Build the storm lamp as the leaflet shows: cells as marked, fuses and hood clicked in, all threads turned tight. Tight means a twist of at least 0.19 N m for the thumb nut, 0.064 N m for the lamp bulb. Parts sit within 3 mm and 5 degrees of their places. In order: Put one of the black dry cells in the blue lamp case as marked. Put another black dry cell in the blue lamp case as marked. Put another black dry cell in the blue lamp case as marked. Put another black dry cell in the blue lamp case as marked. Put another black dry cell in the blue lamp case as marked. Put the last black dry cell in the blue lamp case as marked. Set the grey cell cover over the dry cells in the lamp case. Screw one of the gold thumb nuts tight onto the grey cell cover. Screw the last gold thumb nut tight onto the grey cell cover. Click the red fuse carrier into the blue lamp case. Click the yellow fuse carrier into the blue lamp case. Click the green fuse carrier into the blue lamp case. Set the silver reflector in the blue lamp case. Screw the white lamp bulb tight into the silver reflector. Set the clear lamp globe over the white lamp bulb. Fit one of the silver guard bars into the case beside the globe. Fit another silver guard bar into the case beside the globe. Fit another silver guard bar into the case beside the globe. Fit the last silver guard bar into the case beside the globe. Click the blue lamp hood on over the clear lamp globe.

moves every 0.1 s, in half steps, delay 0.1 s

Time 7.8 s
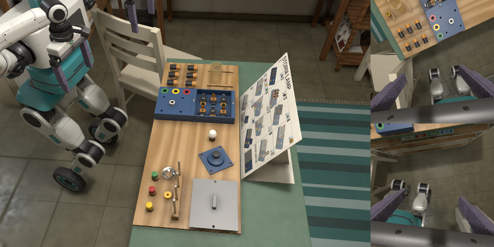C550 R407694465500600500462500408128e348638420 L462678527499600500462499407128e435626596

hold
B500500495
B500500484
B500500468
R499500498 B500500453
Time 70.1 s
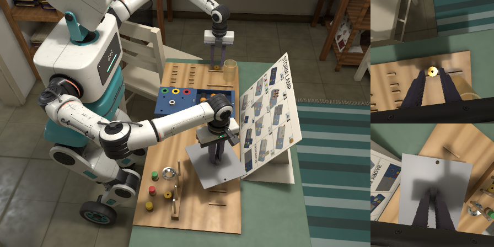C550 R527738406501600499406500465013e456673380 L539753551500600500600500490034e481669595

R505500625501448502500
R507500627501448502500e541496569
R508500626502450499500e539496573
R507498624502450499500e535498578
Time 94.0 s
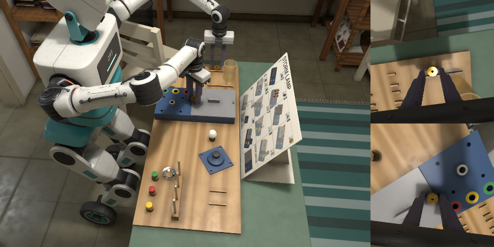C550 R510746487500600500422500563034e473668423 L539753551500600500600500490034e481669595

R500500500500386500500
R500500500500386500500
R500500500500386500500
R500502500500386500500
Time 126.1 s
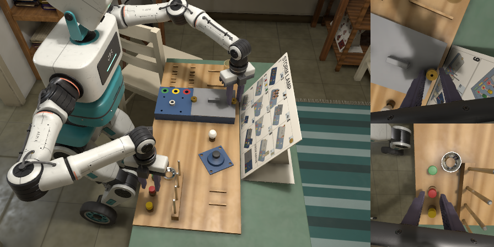C550 R471747385500600500597500477037e404677353 L552747484501600501590499543034e497671534

hold
L500498500500504500483
L500500500500514500500
L500500500500552500500e500498503
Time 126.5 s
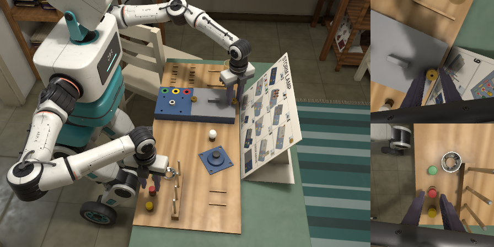C550 R471747385500600500597500477037e404677353 L552747484501600501590499543034e497671534

L500500500500594500500
L500500500500612500500
L501500502501616502500e501506502
L500500500501616502500
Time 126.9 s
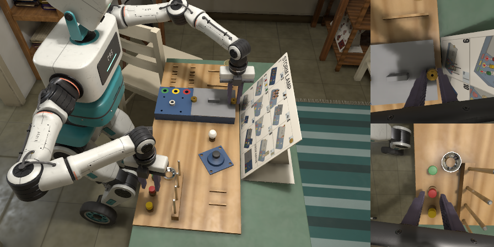C550 R471747385500600500597500477037e404677353 L551747483501600500599499485025e497672536

L502500499500616500500
L502500499498616501500e501506502
L500500500501616502500
L500500500500616500500
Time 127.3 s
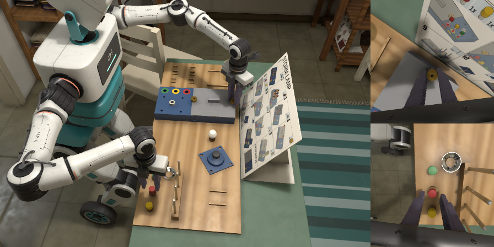C550 R471747385500600500597500477037e404677353 L551747484500600499552499415024e497673536

L500500500500616500500
L500500500500616500500e502504499
L500500500500618500500
L500500500500618500500
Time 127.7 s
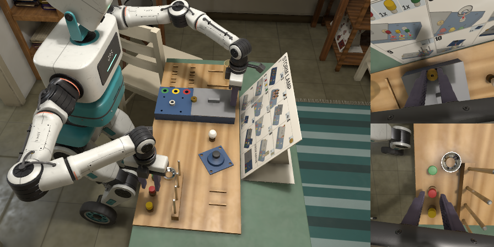C550 R471747385500600500597500477037e404677353 L551747484500600499479499402024e498675536

L500500500501616502500e498506497
L500500500501616502500
L500500500500616500500
L500500500500616500500e500500497
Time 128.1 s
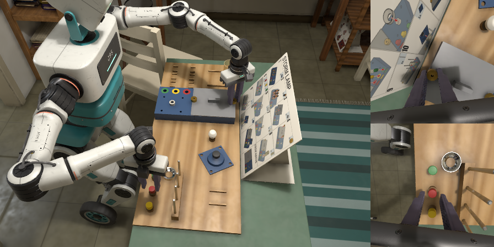C550 R471747385500600500597500477037e404677353 L551747483499600499411499454024e498677536

L501500502500616500500
L501500502500616500500
L501500502502616499500
L501500502502616499500e502500496
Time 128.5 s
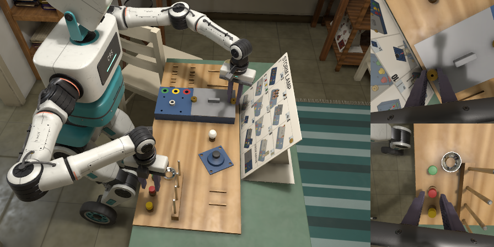C550 R471747385500600500597500477037e404677353 L551747483499600500408499539024e498678536

L501500502500616500500
L501500502500618500500
L503500500502618499500e500500497
L503500500502616499500
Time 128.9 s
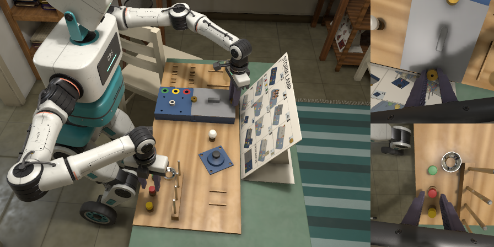C550 R471747385500600500597500477037e404677353 L551747484500600500482500598024e498679536

L503500500502608499500
L503500500502568499500
L503500500502524499500
hold
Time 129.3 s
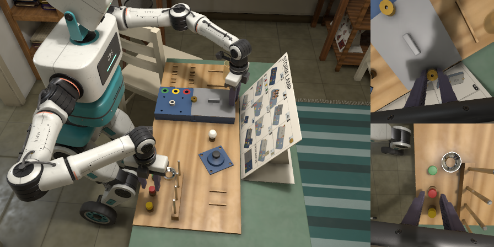C550 R471747385500600500597500477037e404677353 L551747484500600500551500586024e498679537

hold
L502500499502496499510
L502500499502486499500
L502500499500446500500e498492497
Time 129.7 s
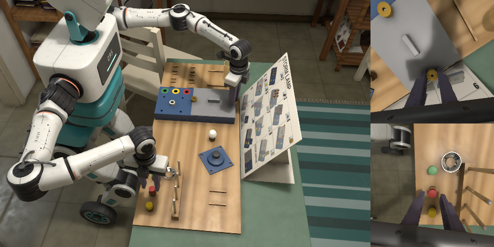C550 R471747385500600500597500477037e404677353 L551747484500600501551500586024e498679536

L503500500499404498500
L500500500502386499500
L499500498502384499500
L499500498500384500500e499496498
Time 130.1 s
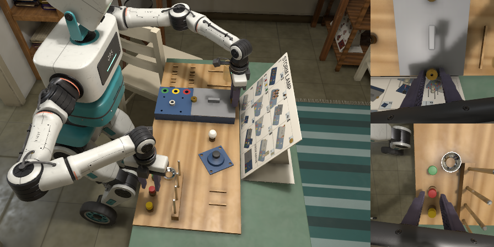C550 R471747385500600500597500477037e404677353 L552747484500600500495500600034e498678536

L498500501500384500500
L500500500500384500500
L500500500500384500500e499494498
L500500500500382500500
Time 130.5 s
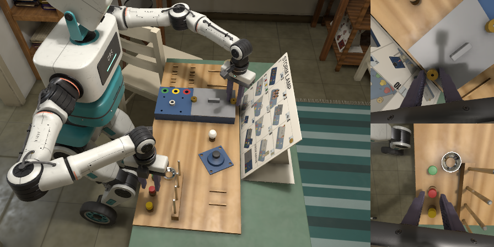C550 R471747385500600500597500477037e404677353 L551747484499600500414499551034e498678536

L499500498499382498500
L499500498500384500500e498494501
L500500500500384500500
L500498500500384500500
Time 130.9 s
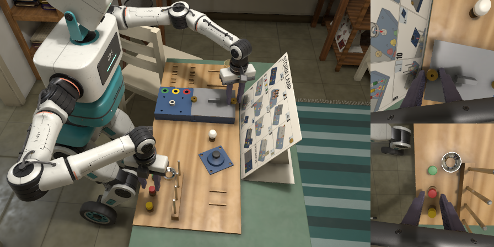C550 R471747385500600500597500477037e404677353 L551747483499600500406499466034e498677536

L501500502500384500500e497492502
L501500502500384500500
L499500498500384500500
L499500498500384500500e496490501
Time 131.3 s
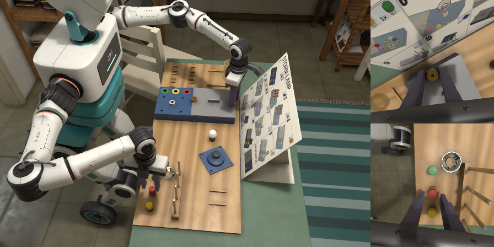C550 R471747385500600500597500477037e404677353 L552747484500600500465500406034e498675536

L500500500499384498500
L500500500499384498500
L500502500498384501500e498494497
L501500502498382501500
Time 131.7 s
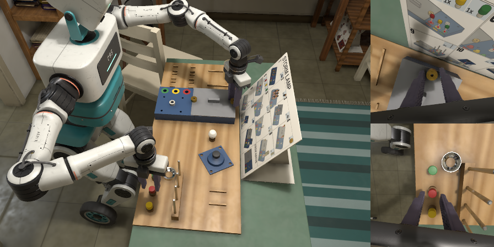C550 R471747385500600500597500477037e404677353 L551747483501600500550499413034e498674536

L500498500500382500500
L500500500500384500500e496492498
L500500500499384498500
L500498500499384498500
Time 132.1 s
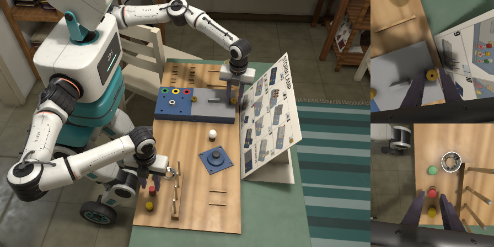C550 R471747385500600500597500477037e404677353 L552747484500600500599500483034e497673535

L500500500500392500500e497492492
L500502500500432500500
L500500500500476500500
hold
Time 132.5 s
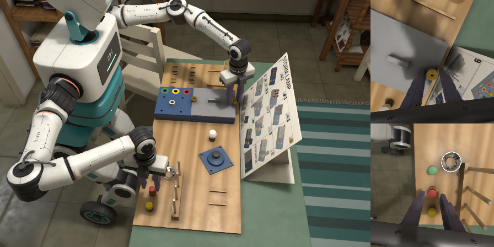C550 R471747385500600500597500477037e404677353 L551747483500600500590499543034e497671534

hold
L500500500500504500483
L500500500500514500500
L500500500500554500500
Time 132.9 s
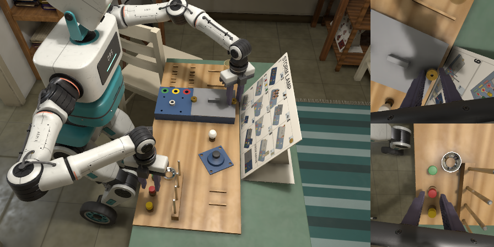C550 R471747385500600500597500477037e404677353 L552747484500600500590500544034e497671534

L500500500500594500500
L500502500500612500500e501504504
L501502502500616500500
L500502500500616500500
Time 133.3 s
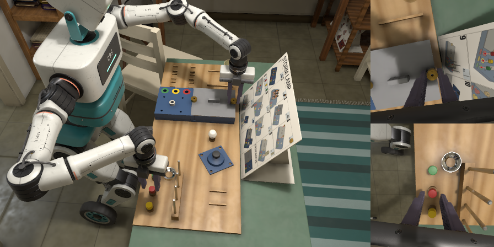C550 R471747385500600500597500477037e404677353 L551747483501600500597499475026e497672535

L502502499500616500500
L502502499502616499500e502504499
L502502499500616500500
L500502500500618500500
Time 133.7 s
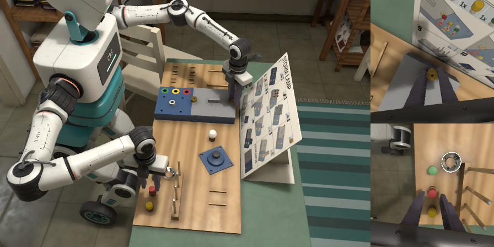C550 R471747385500600500597500477037e404677353 L551747483501600499543499410026e497674536

L500502500500618500500e503506498
L502502499502616499500
L502502499502616499500
L502502499500616500500
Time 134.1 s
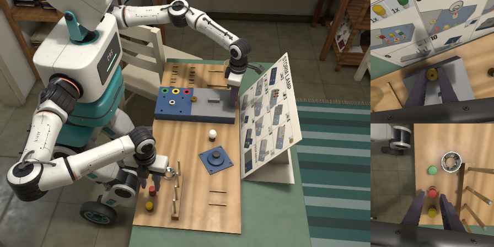C550 R471747385500600500597500477037e404677353 L551747484500600499458499409026e498675537

L500502500500616500500e502502496
L500502500500616500500
L500502500500616500500
L500502500502616499500
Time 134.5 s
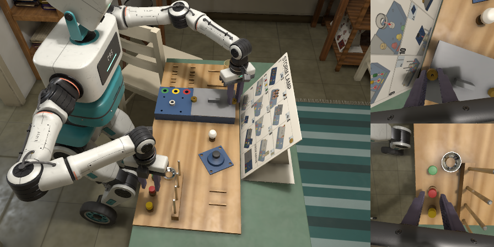C550 R471747385500600500597500477037e404677353 L551747484499600499403499474026e498676536

L500502500502618499500e502502493
L500502500501618502500
L500502500501616502500
L500502500500616500500e502500499
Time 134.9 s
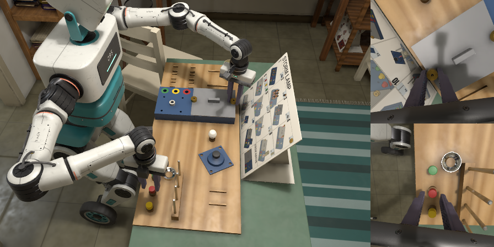C550 R471747385500600500597500477037e404677353 L551747484499600500413499549026e498678536

L500502500500616500500
L500502500500616500500
L500500500500616500500
L500500500500618500500e501502502
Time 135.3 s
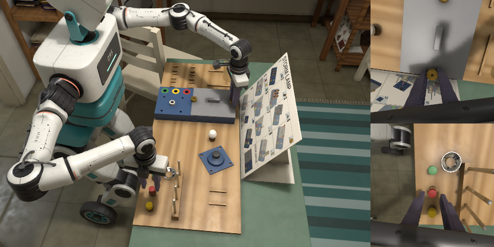C550 R471747385500600500597500477037e404677353 L551747484500600500492500600026e498678536

L500500500502610499500
L500500500502568499500
hold
hold
